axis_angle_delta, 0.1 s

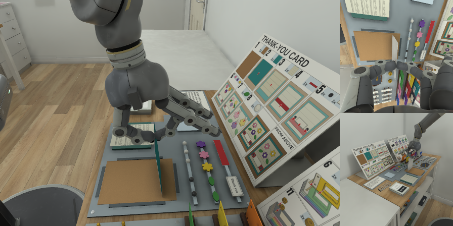R 495 -342 136, 21 -9 -97, 91 -33 23, 0, tips 0 -13 158, 30 122 160, 0 9 160, -30 122 159. Base. Camera 373 -653 436, 37 73 -57, 90 -43 2

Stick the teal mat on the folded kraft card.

position: 0.1 -0.1 -0.1; rotation: 0.63 -0.19 -0.75 0.4; thumb: 0.0 0.0 -0.1; index: 0.0 0.0 0.0; middle: 0.0 -0.1 0.0; ring: 0.0 -0.1 0.0
base: 0.0 0.0 0.0
